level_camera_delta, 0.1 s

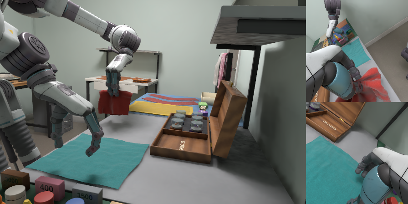R -191 240 524, 0 100 0, 98 0 -19, 75, tips 21 11 153, 30 105 155, 6 106 155. L -160 168 925, 0 100 -1, 23 1 97, 0, tips 23 -48 152, 30 -69 154, 5 -67 154. Camera 1096, 1 22 98, 100 -6 0

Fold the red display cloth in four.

R500500500t500501500i500500500m500500500 L508496491497491500500t500491497i500507498m500504498
